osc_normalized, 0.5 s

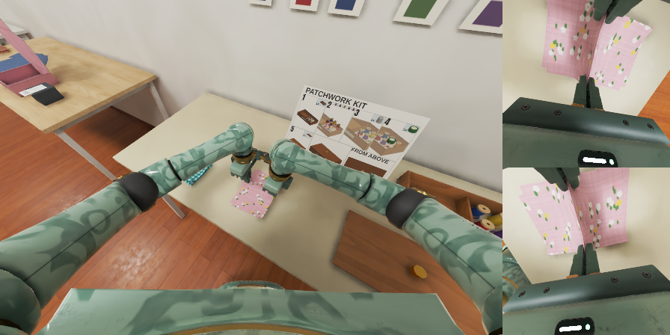R 441 -71 59, 7 7 -99, 88 -48 2, 3. L 490 19 59, -4 -9 -100, -88 48 -1, 3. Base. Head 1 53. Camera 137 1 595, 60 1 -80, 1 -100 0

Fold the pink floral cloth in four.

[0.281, -0.150, 0.438, -0.131, -0.247, 0.001, 0.90, 0.281, -0.151, 0.438, -0.137, -0.233, -0.001, 0.92, 0.000, 0.000, 0.000, 0.000, 0.000]
